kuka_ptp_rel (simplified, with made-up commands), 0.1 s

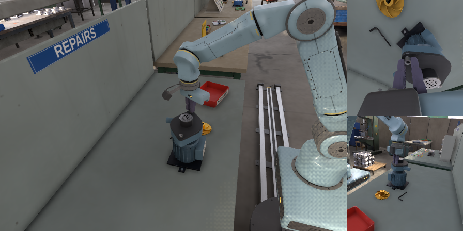R joints -1 22 -2 98 -18 71 99, 545 -4 186, 0 1 -100, -86 51 1, 11. Torso joints 413. Camera 388 629 648, 26 -75 -61, -96 -29 -6

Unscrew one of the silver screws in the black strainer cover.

PTP_REL {A1 1.51, A2 -0.08, A3 2.21, A4 0.18, A5 -0.86, A6 -0.58, A7 -10.34}
GRIP(7.8)
